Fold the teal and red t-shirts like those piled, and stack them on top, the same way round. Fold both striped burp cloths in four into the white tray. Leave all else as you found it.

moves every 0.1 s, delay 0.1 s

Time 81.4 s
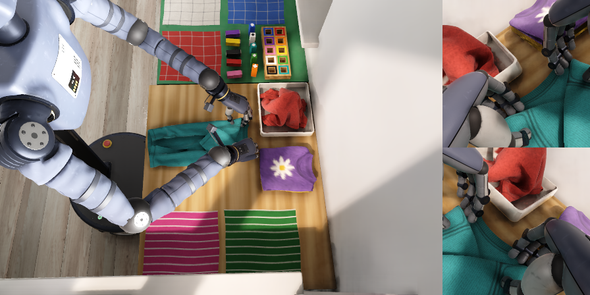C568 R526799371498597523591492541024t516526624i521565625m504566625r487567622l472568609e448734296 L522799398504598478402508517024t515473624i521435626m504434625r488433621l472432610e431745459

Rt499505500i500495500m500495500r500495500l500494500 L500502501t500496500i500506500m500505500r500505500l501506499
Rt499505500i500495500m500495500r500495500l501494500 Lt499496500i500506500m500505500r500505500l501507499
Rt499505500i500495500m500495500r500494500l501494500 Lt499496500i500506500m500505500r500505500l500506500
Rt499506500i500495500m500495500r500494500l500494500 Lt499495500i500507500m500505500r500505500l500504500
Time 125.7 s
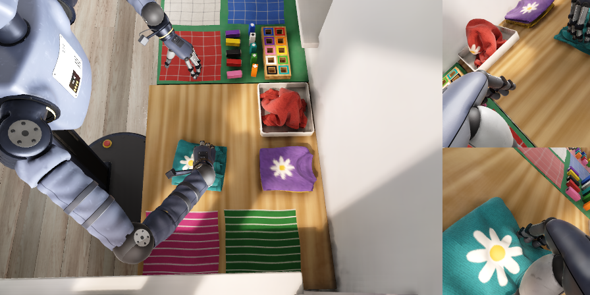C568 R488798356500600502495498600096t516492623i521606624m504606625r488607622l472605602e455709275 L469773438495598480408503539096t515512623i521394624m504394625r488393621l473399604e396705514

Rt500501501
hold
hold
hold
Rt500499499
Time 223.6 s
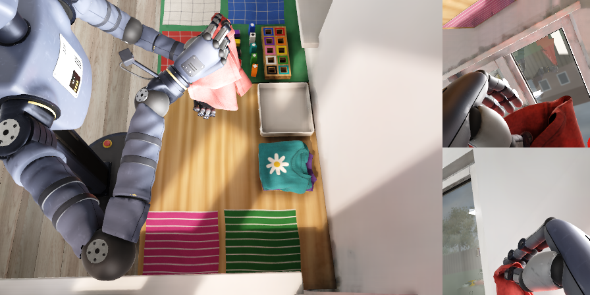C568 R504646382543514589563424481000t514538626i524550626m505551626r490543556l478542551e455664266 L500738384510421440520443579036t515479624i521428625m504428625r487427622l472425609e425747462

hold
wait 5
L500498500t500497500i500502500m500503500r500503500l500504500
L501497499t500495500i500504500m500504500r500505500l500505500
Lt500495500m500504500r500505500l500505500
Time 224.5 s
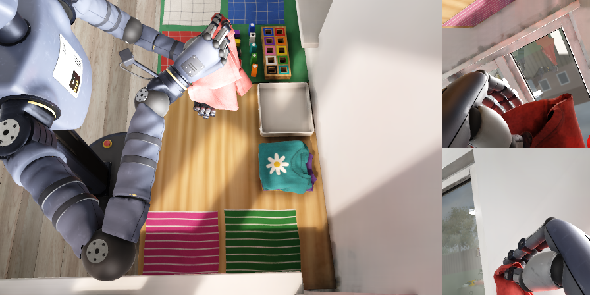C568 R504646382543514589563424481000t514538626i524550626m505551626r490543556l478542551e455664266 L500737384510421440520443579035t515478624i521428625m504429625r487428622l472426609e425747463

L500498500t500496500i500504500m500504500r500505500l500505500
L500499500t500496500i500504500m500504500r500505500l500505500
Lt500496500i500504500m500504500r500505500l500505500
Lt500496500i500504500m500504500r500505500l500505500
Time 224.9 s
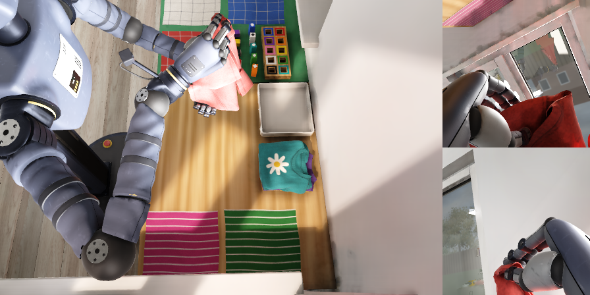C568 R504646382543514589563424481000t514538626i524550626m505551626r490543556l478542551e455664266 L500737384510421440520443579024t515472624i521433625m504434625r487435622l472433609e425747463

Lt500496500i500504500m500504500r500505500l500505500
Lt500496500i500504500m500504500r500505500l500505500
Lt500496500i500504500m500504500r500505500l500505500
Lt500496500i500504500m500504500r500505500l501505500
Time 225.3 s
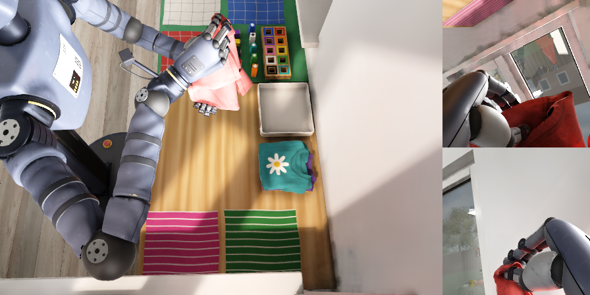C568 R504646382543514589563424481000t514538626i524550626m505551626r490543556l478542551e455664266 L500737384510421440520443579014t515467624i521438625m504439625r487441622l472439609e425747463

Lt500495500i500504500m500504500r500505500l501505500
Lt500495500i500504500m500504500r500505500l500505500
Lt500495500i500504500m500504500r500505500l500505500
Lt500495500i500505500m500505500r500506500l500505500
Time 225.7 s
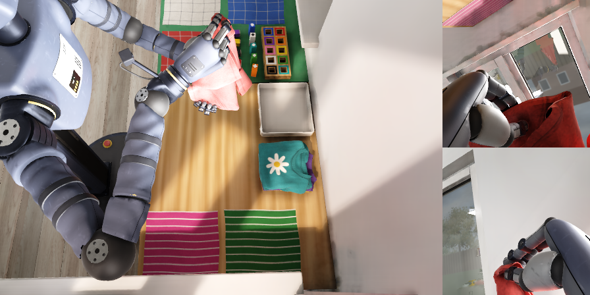C568 R504646382543514589563424481000t514538626i524550626m505551626r490543556l478542551e455664266 L500737384510421440520443579003t515462625i521443625m504444625r487447622l472446609e425747463

Lt500494500i500505500m500505500
Lt500493500i500506500m500505500
Lt500494499i500507498m500506499
Lt500494498i500504499m500502499
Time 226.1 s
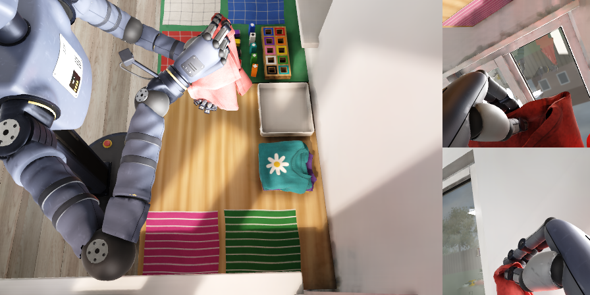C568 R504646382543514589563424481000t514538626i524550626m505551626r490543556l478542551e455664266 L500737384510421440520443579000t515460626i521446626m504448626r487453622l472451609e425747463

Lt502479493i499512496m501507497
Lt503466486i498518493m501510495
Lt505460481i497522490m501512493
Lm501513493
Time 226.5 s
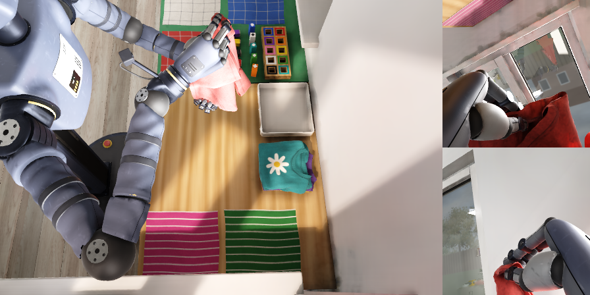C568 R504646382543514589563424481000t514538626i524550626m505551626r490543556l478542551e455664266 L500737384510421440520443579000t515460626i522448626m504449627r487453622l472451609e425747463

hold
Lt505461481
hold
hold
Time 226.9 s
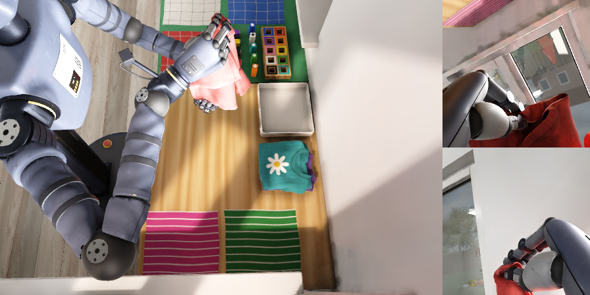C568 R504646382543514589563424481000t514538626i524550626m505551626r490543556l478542551e455664266 L500737384510421440520443579000t515459626i523449626m503449626r487453622l472451609e425747463

hold
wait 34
R501503491 L501498509503500493500
R502505483 L502496517506499486500
R503507479 L502494520508499482500
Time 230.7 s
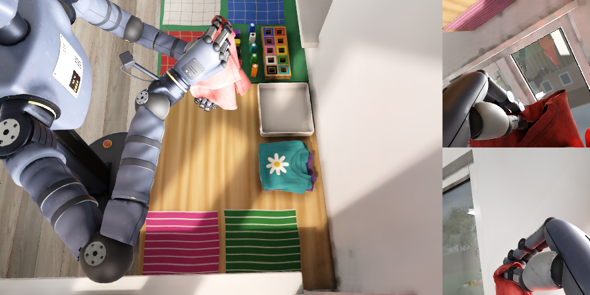C568 R504647380543514589563424481000t514538626i524550626m505551626r490543556l478542551e454665265 L500736387505422438515439578000t515458626i523448626m503449627r487453622l472451609e426747463

R503507480 L501493519508499482500
R503509481 L502492519507499482500
R502509482 L502491519507499482500
R502510482 L502491518507499483500
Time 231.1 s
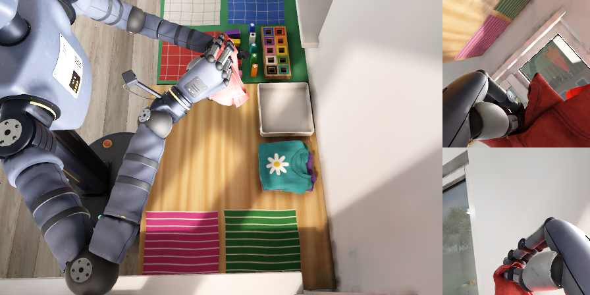C568 R506650371543514589563424481000t514538626i524550626m505551626r490543556l478542551e447669258 L500734395486431429496429570000t515458626i523448626m503449627r487453622l472451609e428743470

R502511483 L502490517507499483500
R502512484 L502489516507498483500
R502512485 L502489515507498483500
R501512485 L502488514508499482500
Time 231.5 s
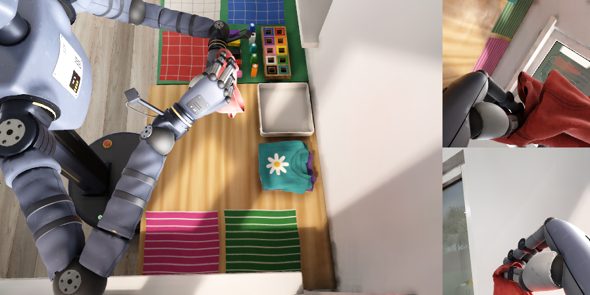C568 R507655364543514589563424481000t514538626i524550626m505551626r490543556l478542551e440674254 L501730402472445421476425561000t515458626i523449626m503449627r487453622l472451609e429739476

R501513486 L502488513508499482500
R501513486 L501487511507499483500
R500513486 L501486509507499483500
R500515486502500501500 L502485508508498483500
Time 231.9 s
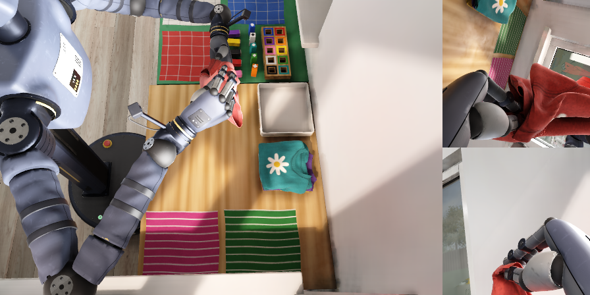C568 R507661359543514589563424482000t514538626i524550626m505551626r490543556l478542551e435677251 L501726408461463416456427553000t515458626i523449626m503449627r487453622l472451609e430735481

R500517486504499503500 L502485508508498483500
R500518487505499504500 L502484508508499482500
R501519488505499503500 L502482508507499482500
R500520490504499503500 L502481509507499483500
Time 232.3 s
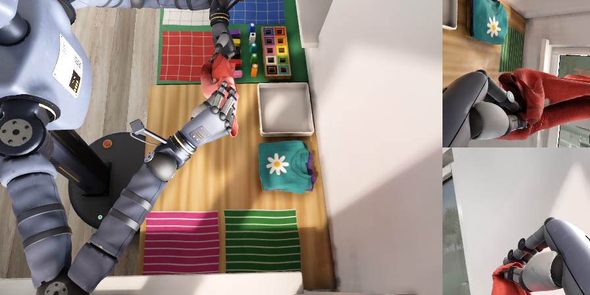C568 R507668353542511590566428478000t514538626i524550626m505551626r490543556l478542551e430681249 L501720411456485412436436543000t514458626i523449626m503449627r487453622l472451609e431731486

R499521491504499504500 L502480510507499483500
R499521491505499504500 L502479509507499483500
R500523491505499503500 L501478508507498483500
R500524492504499503500 L502478506507498483500
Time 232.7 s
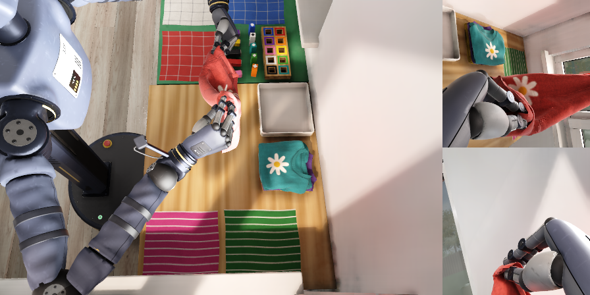C568 R507677349540507591570433474000t514538626i524550626m505551626r490543556l478542551e427684248 L502712415456506410421450535000t514457625i523449626m503449627r487453622l472451609e432726490

R499524493504499503500 L502478506508499482500
R499524495504499504500 L501478505508499482500
R499524496505499504500e501505501 L501478504507499483500
R499524497505499503500e504504502 L501479503507499483500
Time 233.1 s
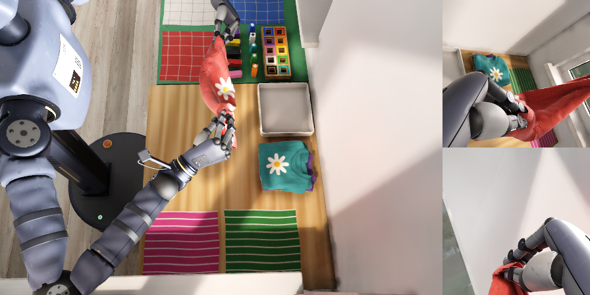C568 R507687347539503592573439471000t514538626i524550626m505551626r490543556l478542551e425687248 L503703417462527411410468529000t514457625i523449626m503449627r487453622l472451609e433721494

R499524498504499503500 L501479502507499483500
R499524499502498506500 L500480500507498483500
R498523500501498508500 L500480499507498482500
R498523502500498509500 L500480498507499482500
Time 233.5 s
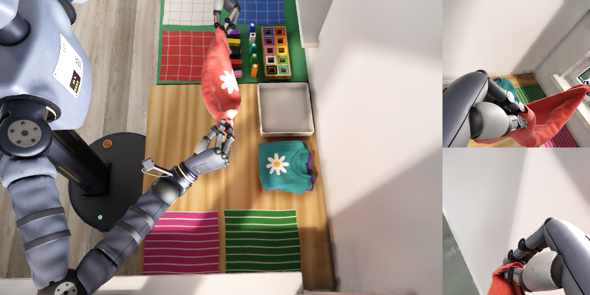C568 R506698346536501593578445470000t514538626i524550626m505551626r490543556l478542551e426689248 L504695418474545415404490524000t514457625i523449626m503449627r487453622l472451609e434717496

R498523503500498509500 L500481497507499483500
R498524504500498509500 L500481496507499483500
R497525505500498509500 L500482496507499482500
R497524506500497508500 L499481495507498482500
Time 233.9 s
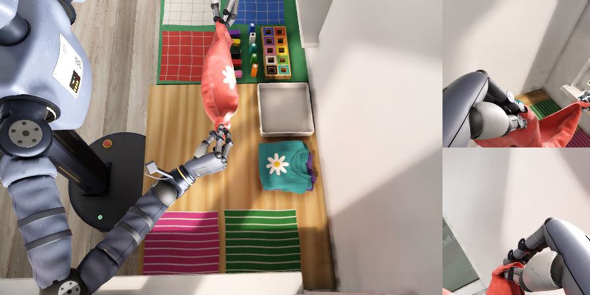C568 R505708347533506594586456472000t514538626i524550626m505551626r490543556l478542551e427691249 L505687417489560421403512523000t514457625i523449626m503449627r487453622l472451609e436714497

R496524507500497508500 L499481494508498483500
R496526508499498509500 L499481492508499483500
R497526508500498509500 L500482491507499483500
R497526510500498509500 L500483491507499483500
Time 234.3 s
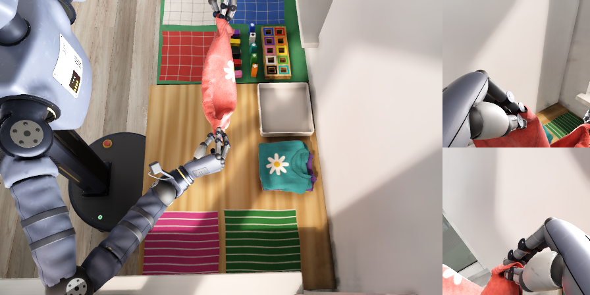C568 R504719351529510595591468476000t514538626i524550626m505551626r490543556l478542551e428694250 L505680414507569428409534524000t514457625i523449626m503449627r487453622l472451609e438710498

R496526511500498509500 L499483490507499482500
R495526512500497509500e510507507 L499482489507499482500
R496525512500498508500 L499483490507499484500
R498515508500499505500 L500490493504499490500
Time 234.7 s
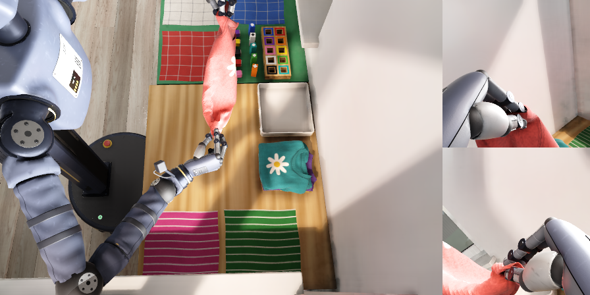C568 R502731355524513596596480479000t514538626i524550626m505551626r490543556l478542551e431698253 L506672410527572437420553527000t514457625i523449626m503449627r487453622l472451609e442708496

hold
hold
R499499500499500500500
hold
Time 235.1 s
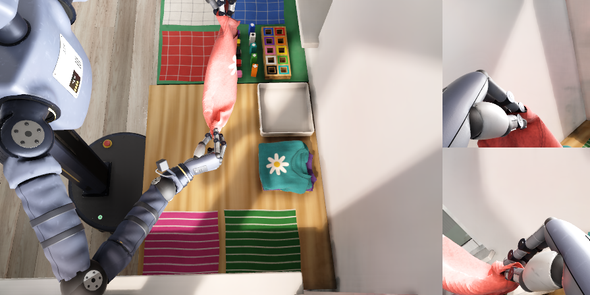C568 R501733357523514596596483480000t514538626i524550626m505551626r490543556l478542551e433699254 L506671409531572438423557528000t514457625i523449626m503449627r487453622l472451609e443707495

R500500500
hold
Rt505535484i496485493m500486491
Rt503522492i499500500m500493495r500499502
Rt502492502i502521504m502515502r500494521l502494510
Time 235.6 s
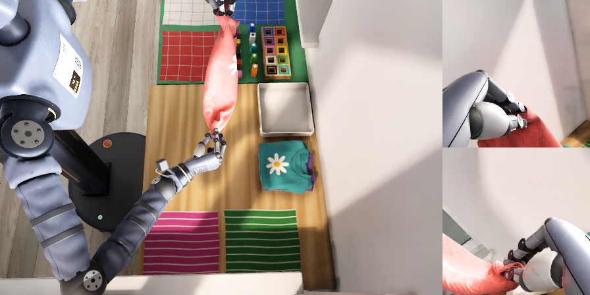C568 R501734357523514596596483480000t513538625i522550626m505551626r490543556l478542551e433699254 L506671409531572438423557528000t514457625i523449626m503449627r487453622l472451609e443707495

Rt503470502i502543501m501534503r498513555l503496535
Rt502457500i499545498m499545501r496554561l498524554
Rt501466498m498533499r498565539l490564540
Rt499475495i498514497l492558516
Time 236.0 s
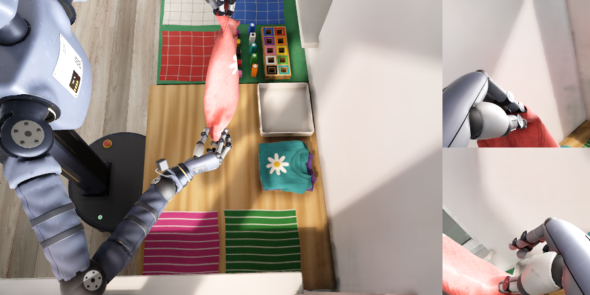C568 R501733357523514596596483480058t516513628i523588629m505584629r488556613l480539590e433699254 L506671409531572438423557528000t514457625i523449626m503449627r487453622l472451609e443707495

Ri499509497m499510497r501518499l497538494 L499499500
Rm500507498r500509499l500512495
Rt500497499
Rl500502499
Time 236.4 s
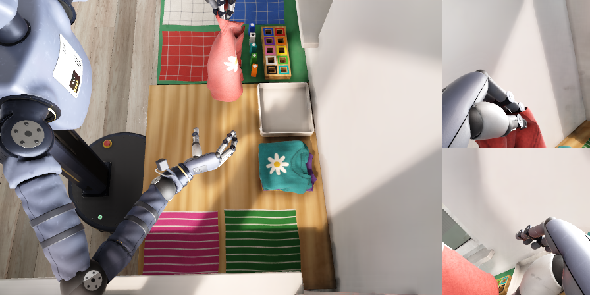C568 R501733357523514596596483480096t515489623i521602625m504605626r488603622l472601604e433699254 L506671409531572438423557528000t514457625i523449626m503449627r487453622l472451609e443707495

hold
hold
Rl500501499
hold
